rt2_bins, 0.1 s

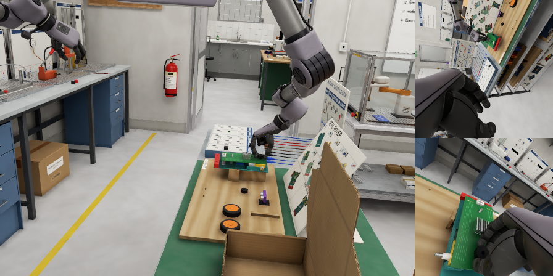R 277 -390 109, -1 0 -100, 57 82 -1, 18, tips 15 31 124, 22 63 125, 5 63 125, -12 42 56, -28 39 52. L 399 310 431, 64 0 -76, 14 98 11, 24, tips 15 -27 124, 22 -66 125, 5 -67 125, -11 -40 66, -27 -38 59. Base. Camera -978 39 597, 94 -16 -31, -15 -99 6

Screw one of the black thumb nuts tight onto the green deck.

0 128 129 127 128 128 94 247 128 128 128 128 128 128 128 128 128 128 128 128 128 128 128 128 128 128 128 128 128 189 128 128 128 128 128 128 128 128 128 128 128 128 128 128 128 128 128 128
